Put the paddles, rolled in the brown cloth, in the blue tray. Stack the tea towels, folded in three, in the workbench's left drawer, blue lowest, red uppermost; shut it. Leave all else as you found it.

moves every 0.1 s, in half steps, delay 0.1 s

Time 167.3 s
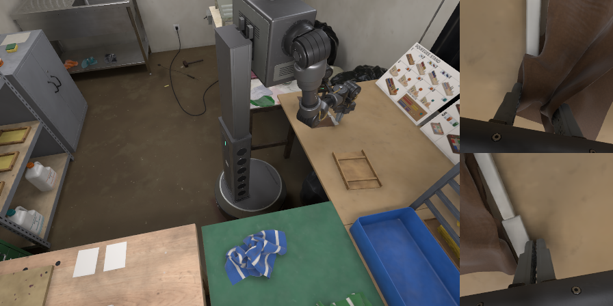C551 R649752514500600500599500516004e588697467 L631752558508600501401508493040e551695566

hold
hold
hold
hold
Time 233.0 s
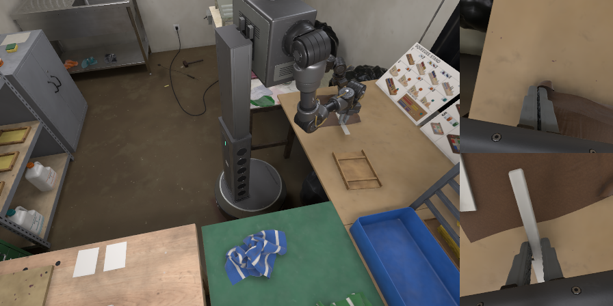C551 R648744501500600495600500502015e584699461 L671752578534594507518501402004e578680576

R481498531501504498500 L500496500
R481498531503504499500 L500498500500500500503
R483498532503504499500 L502498501
R482498534501504498500 L502496501500500500503
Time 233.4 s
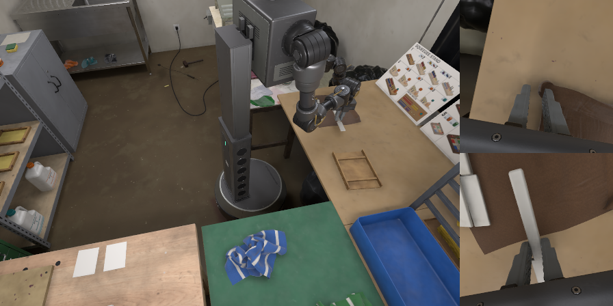C551 R644743508501600496600499498015e583699462 L672751578534594507518501402019e578680576

R482498534501504498500 L500496500
R483498532501504498500 L498494499500500500503
R481498531503504499500 L496478499
R481498531503504499500 L494462500
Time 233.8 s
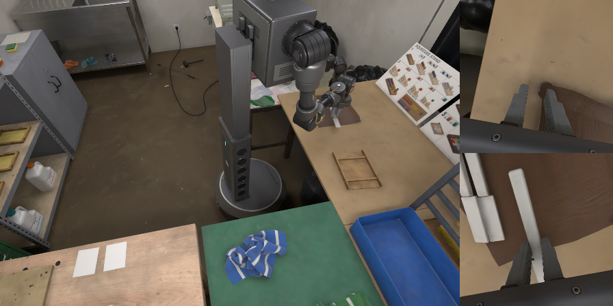C551 R641743514502600497600497496015e583699463 L672750578534594507518500402025e578680576

R481498533501506498500 L494452500
R484498530501506498500 L487456499500500500505
R485500528 L462470498500500494500
R484502524501502498500 L429486496503500486503
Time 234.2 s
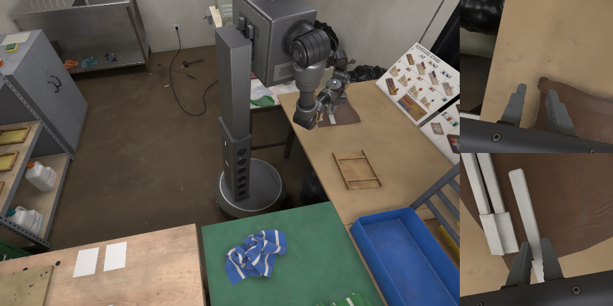C551 R637743521503600497600496492015e584698465 L669740578535594507518500402030e574683577

R484502524501502498500 L410492495505500483500
R484504524501502498500 L407492491503500482503
R483504526501502498500 L411492491502500484500
R486504525503504499500 L413496492502500484500
